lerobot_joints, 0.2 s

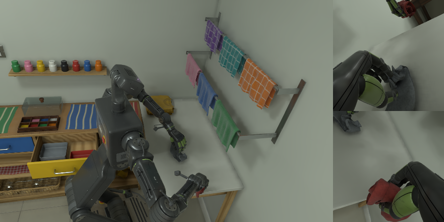R joints 84 96 -111 127 72 -26 2, 354 -325 246, 8 4 -100, 84 54 9, 14, tips 14 26 125, 22 54 126, 4 56 126, -13 49 122, -28 50 109. L joints 64 41 -94 108 68 -20 -5, 408 -12 216, 10 -33 -94, -28 90 -34, 27, tips 15 -26 124, 21 -68 126, 4 -68 125, -13 -68 122, -27 -70 109. Torso joints 426. Base. Camera -252 -944 1383, 40 69 -60, 90 -43 10
{"right_j1.pos": 84.1, "right_j2.pos": 95.9, "right_j3.pos": -111.4, "right_j4.pos": 126.6, "right_j5.pos": 71.5, "right_j6.pos": -26.0, "right_j7.pos": 2.2, "right_grip.pos": 15, "right_thumb_x.pos": 13.5, "right_thumb_y.pos": 25.7, "right_thumb_z.pos": 124.6, "right_index_x.pos": 21.5, "right_index_y.pos": 53.9, "right_index_z.pos": 126.1, "right_middle_x.pos": 3.7, "right_middle_y.pos": 55.7, "right_middle_z.pos": 125.6, "right_ring_x.pos": -12.9, "right_ring_y.pos": 48.9, "right_ring_z.pos": 122.3, "right_little_x.pos": -27.8, "right_little_y.pos": 49.6, "right_little_z.pos": 109.2, "left_j1.pos": 63.8, "left_j2.pos": 41.0, "left_j3.pos": -94.1, "left_j4.pos": 108.5, "left_j5.pos": 68.2, "left_j6.pos": -19.9, "left_j7.pos": -4.6, "left_grip.pos": 28, "left_thumb_x.pos": 14.8, "left_thumb_y.pos": -26.0, "left_thumb_z.pos": 124.4, "left_index_x.pos": 20.8, "left_index_y.pos": -67.7, "left_index_z.pos": 125.6, "left_middle_x.pos": 3.8, "left_middle_y.pos": -68.0, "left_middle_z.pos": 125.3, "left_ring_x.pos": -12.7, "left_ring_y.pos": -68.2, "left_ring_z.pos": 121.7, "left_little_x.pos": -27.4, "left_little_y.pos": -69.7, "left_little_z.pos": 109.4, "t1.pos": 426.4, "forward.pos": 0.0, "left.pos": 0.0, "turn_left.pos": 0.0}

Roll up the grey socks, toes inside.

{"right_j1.pos": 84.1, "right_j2.pos": 95.9, "right_j3.pos": -111.4, "right_j4.pos": 126.7, "right_j5.pos": 71.5, "right_j6.pos": -26.0, "right_j7.pos": 2.2, "right_grip.pos": 0, "right_thumb_x.pos": 14.9, "right_thumb_y.pos": 29.7, "right_thumb_z.pos": 123.7, "right_index_x.pos": 21.1, "right_index_y.pos": 52.0, "right_index_z.pos": 125.5, "right_middle_x.pos": 3.8, "right_middle_y.pos": 54.2, "right_middle_z.pos": 124.9, "right_ring_x.pos": -12.4, "right_ring_y.pos": 48.5, "right_ring_z.pos": 121.2, "right_little_x.pos": -27.6, "right_little_y.pos": 50.5, "right_little_z.pos": 109.2, "left_j1.pos": 68.6, "left_j2.pos": 38.0, "left_j3.pos": -93.1, "left_j4.pos": 109.5, "left_j5.pos": 67.8, "left_j6.pos": -31.1, "left_j7.pos": 0.9, "left_grip.pos": 31, "left_thumb_x.pos": 14.8, "left_thumb_y.pos": -24.6, "left_thumb_z.pos": 124.4, "left_index_x.pos": 20.8, "left_index_y.pos": -69.7, "left_index_z.pos": 125.6, "left_middle_x.pos": 3.8, "left_middle_y.pos": -69.5, "left_middle_z.pos": 125.3, "left_ring_x.pos": -12.7, "left_ring_y.pos": -70.4, "left_ring_z.pos": 121.7, "left_little_x.pos": -27.4, "left_little_y.pos": -71.5, "left_little_z.pos": 109.4, "t1.pos": 426.1, "forward.pos": -0.1, "left.pos": -0.1, "turn_left.pos": 0.0}
